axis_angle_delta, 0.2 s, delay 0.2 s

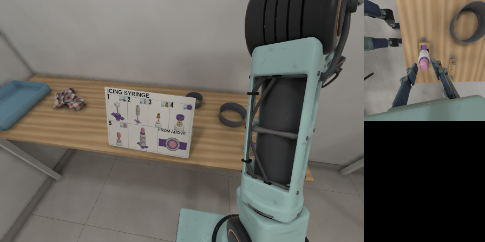R 453 -184 196, 0 0 -100, 98 22 0, 46. Base. Camera -3 146 700, 65 9 -76, 14 -99 0

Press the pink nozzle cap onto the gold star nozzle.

position: -1.7 0.6 6.0
base: 0.0 0.0 0.0
